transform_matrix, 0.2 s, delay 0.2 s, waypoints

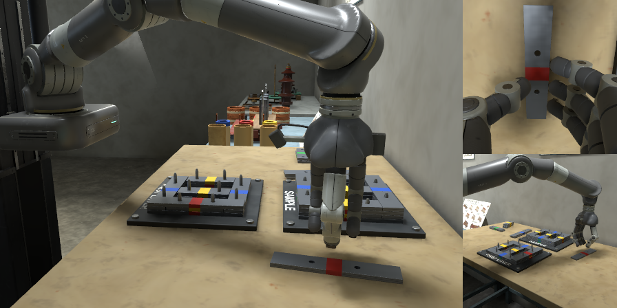R 713 -365 70, 0 0 -100, 17 99 0, 21, tips 0 -23 176, 30 21 178, 0 21 178, -30 21 178. Base. Camera 633 -977 334, -13 96 -24, 99 13 -1
matrix: -0.986 0.168 -0.004 0.713 0.168 0.986 0.005 -0.365 0.004 0.004 -1.000 0.070; gripper: 0.021; thumb: 0.000 -0.023 0.176; index: 0.030 0.021 0.178; middle: 0.000 0.021 0.178; ring: -0.030 0.021 0.178
base: 0.000 0.000 0.000

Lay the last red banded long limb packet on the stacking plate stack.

matrix: -0.986 0.168 0.004 0.714 0.168 0.986 0.000 -0.367 -0.004 0.000 -1.000 0.059; gripper: 0.022
base: 0.000 0.000 0.001
